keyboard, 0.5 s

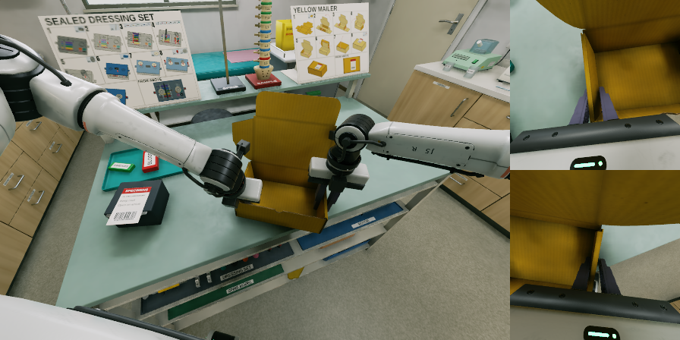R 200 475 315, 0 100 0, 98 0 -21, 22. L -37 474 335, 9 91 40, 98 0 -21, 22. Base. Camera 496, 0 72 70, 100 0 0

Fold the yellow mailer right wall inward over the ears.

R> d4 r4 s2 k1 l4 x1 L> a8 r2 w3 i1 e1 j4 x1
